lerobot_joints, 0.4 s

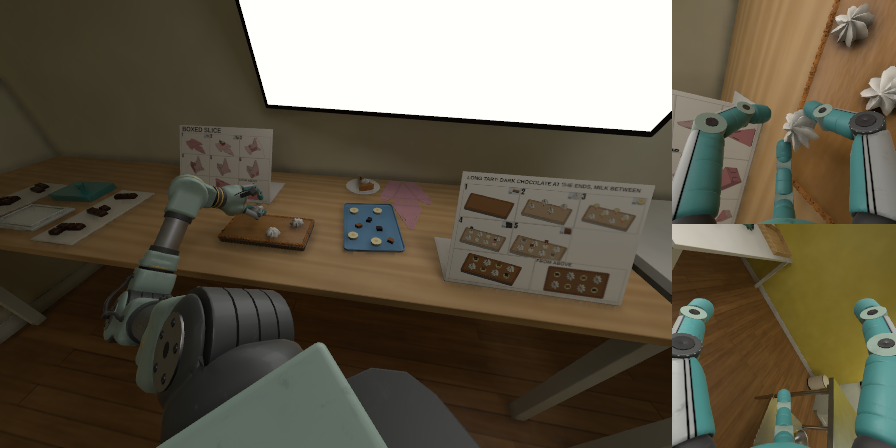R joints 140 -11 51 139 44 132 87, 259 -469 472, 84 -45 -29, -32 -86 40, 142, tips 0 -82 147, 71 41 147, -71 41 147. L joints -40 43 85 102 96 -86 70, 208 759 99, 72 36 -59, 13 -91 -40, 43, tips 0 31 146, 20 -12 144, -29 -17 146. Torso joints 243. Base. Head 56 37. Camera 70 74 512, 44 66 -61, 83 -56 0
{"right_j1.pos": 140.4, "right_j2.pos": -10.7, "right_j3.pos": 51.2, "right_j4.pos": 139.0, "right_j5.pos": 44.2, "right_j6.pos": 132.4, "right_j7.pos": 87.4, "right_grip.pos": 100, "right_thumb_x.pos": 0.0, "right_thumb_y.pos": -81.8, "right_thumb_z.pos": 146.7, "right_index_x.pos": 70.7, "right_index_y.pos": 40.8, "right_index_z.pos": 146.7, "right_middle_x.pos": -70.7, "right_middle_y.pos": 40.8, "right_middle_z.pos": 146.7, "left_j1.pos": -40.4, "left_j2.pos": 43.1, "left_j3.pos": 84.7, "left_j4.pos": 101.7, "left_j5.pos": 96.1, "left_j6.pos": -85.8, "left_j7.pos": 70.1, "left_grip.pos": 30, "left_thumb_x.pos": 0.0, "left_thumb_y.pos": 31.2, "left_thumb_z.pos": 146.3, "left_index_x.pos": 20.5, "left_index_y.pos": -11.7, "left_index_z.pos": 144.1, "left_middle_x.pos": -28.8, "left_middle_y.pos": -16.7, "left_middle_z.pos": 146.4, "t1.pos": 242.9, "forward.pos": 0.0, "left.pos": 0.0, "turn_left.pos": 0.0, "pan.pos": 56.2, "tilt.pos": 37.4}

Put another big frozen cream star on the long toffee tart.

{"right_j1.pos": 140.4, "right_j2.pos": -10.7, "right_j3.pos": 51.2, "right_j4.pos": 139.1, "right_j5.pos": 44.2, "right_j6.pos": 132.4, "right_j7.pos": 87.3, "right_grip.pos": 100, "right_thumb_x.pos": 0.0, "right_thumb_y.pos": -81.8, "right_thumb_z.pos": 146.7, "right_index_x.pos": 70.7, "right_index_y.pos": 40.8, "right_index_z.pos": 146.8, "right_middle_x.pos": -70.7, "right_middle_y.pos": 40.8, "right_middle_z.pos": 146.8, "left_j1.pos": -36.6, "left_j2.pos": 41.9, "left_j3.pos": 80.4, "left_j4.pos": 99.1, "left_j5.pos": 92.8, "left_j6.pos": -82.9, "left_j7.pos": 66.0, "left_grip.pos": 19, "left_thumb_x.pos": 0.0, "left_thumb_y.pos": 25.0, "left_thumb_z.pos": 144.9, "left_index_x.pos": 20.4, "left_index_y.pos": -11.6, "left_index_z.pos": 144.2, "left_middle_x.pos": -23.0, "left_middle_y.pos": -8.3, "left_middle_z.pos": 143.6, "t1.pos": 243.1, "forward.pos": 0.1, "left.pos": 0.0, "turn_left.pos": 0.0, "pan.pos": 56.2, "tilt.pos": 37.4}
